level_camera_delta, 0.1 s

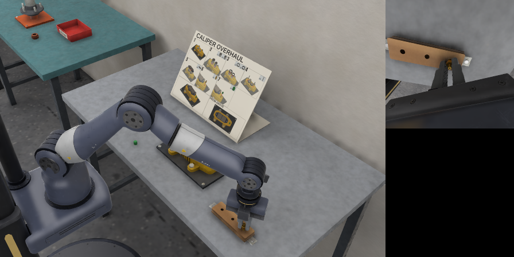R 156 1002 742, 0 100 1, 94 0 -35, 12. Base. Camera 1043, 0 64 76, 100 0 0

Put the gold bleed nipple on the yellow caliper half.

R496474512500481499488 B500500500
